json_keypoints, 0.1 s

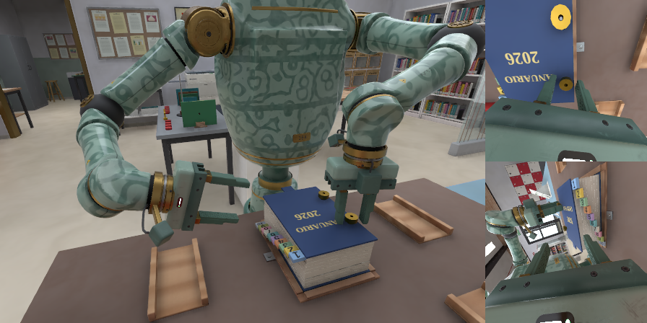R 347 -275 155, 8 95 -31, -2 -31 -95, 65. L 419 -60 105, 1 0 -100, 37 93 0, 38. Base. Camera 713 -401 403, -86 33 -40, 37 93 -3
{"right": {"points": [337.8, -388.3, 192.0, 348.2, -261.5, 195.1, 346.1, -287.9, 114.2]}, "left": {"points": [418.5, -59.7, 224.9, 430.2, -33.4, 104.9, 408.6, -87.1, 104.9]}, "base": [0.0, 0.0, 0.000]}

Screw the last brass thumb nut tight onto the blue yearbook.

{"right": {"points": [337.8, -388.5, 192.0, 348.2, -261.7, 195.0, 346.0, -288.1, 114.2]}, "left": {"points": [417.4, -60.6, 225.4, 415.0, -31.8, 105.4, 421.6, -89.4, 105.5]}}
